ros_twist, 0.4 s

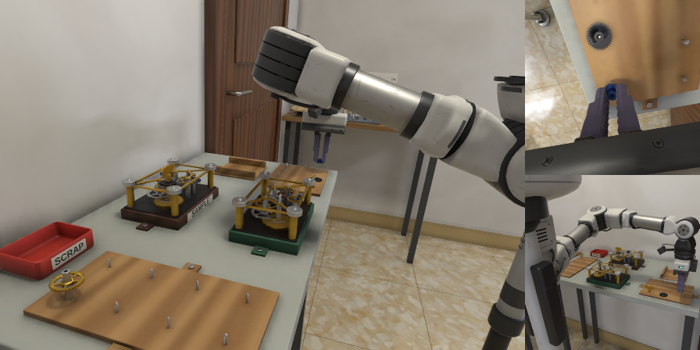R 554 -364 55, 0 0 -100, 100 0 0, 11. Base. Camera 470 513 294, 25 -91 -33, -96 -29 6

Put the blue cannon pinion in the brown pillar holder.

twist: {linear: {x: -0.002, y: -0.001, z: -0.024}, angular: {x: 0.00, y: 0.00, z: 0.00}}
gripper: {position: 0.008}
cmd_vel: {linear: {x: 0.000, y: 0.000}, angular: {z: 0.000}}
